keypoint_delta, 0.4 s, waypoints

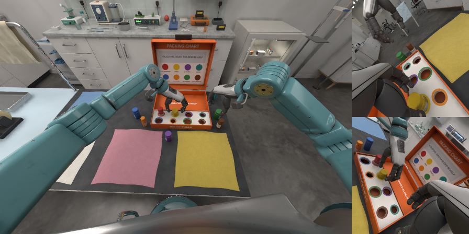R 174 372 342, 0 100 0, -47 0 88, 53, tips 15 13 124, 21 81 126, 4 81 125. L -2 454 400, -1 100 -3, -100 -2 -7, 52, tips 15 -14 124, 21 -80 125, 4 -80 125. Base. Head -8 52. Camera 524, 0 79 62, 100 0 0

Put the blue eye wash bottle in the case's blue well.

R500500500502500496498500504t500500500i500500500m500500500 L476459500495501500504501502t500501500i500499500m500499500 B500500500
